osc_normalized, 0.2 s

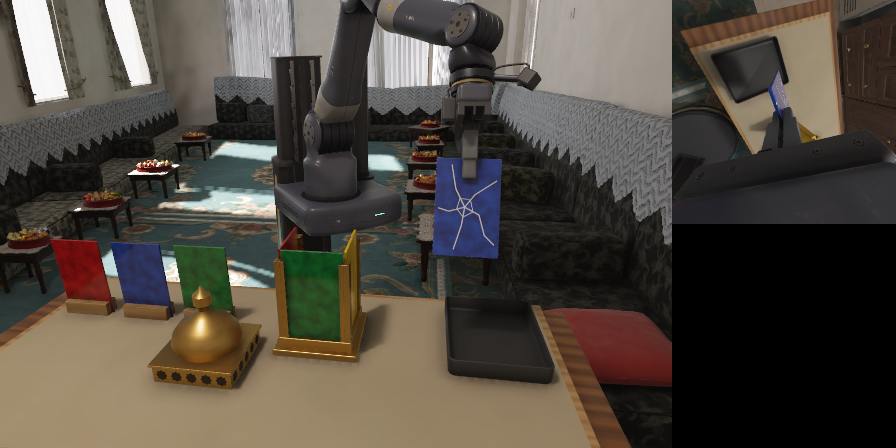R 636 -20 297, 32 -24 -92, 74 -54 40, 3. Base. Camera 1194 -503 474, -86 39 -34, 42 91 -3

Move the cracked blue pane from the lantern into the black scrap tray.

[0.106, 0.146, -0.218, -0.076, -0.102, -0.002, 1.00, 0.000, 0.000, 0.000]
